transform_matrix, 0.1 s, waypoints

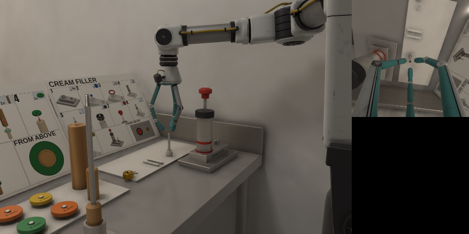R 607 -436 112, 0 0 -100, 95 -31 0, 26, tips 0 -19 200, 17 10 200, -17 10 199. Base. Camera 1 391 371, 56 -80 -22, -82 -57 0
matrix: 0.307 0.952 0.002 0.607 0.952 -0.307 -0.001 -0.436 -0.001 0.002 -1.000 0.112; gripper: 0.026; thumb: 0.000 -0.019 0.200; index: 0.017 0.010 0.200; middle: -0.017 0.010 0.199
base: 0.000 0.000 0.000

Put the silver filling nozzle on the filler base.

matrix: 0.309 0.951 0.008 0.607 0.951 -0.309 -0.004 -0.436 -0.001 0.008 -1.000 0.082; index: 0.017 0.009 0.200; middle: -0.017 0.010 0.200
base: 0.001 0.000 0.000
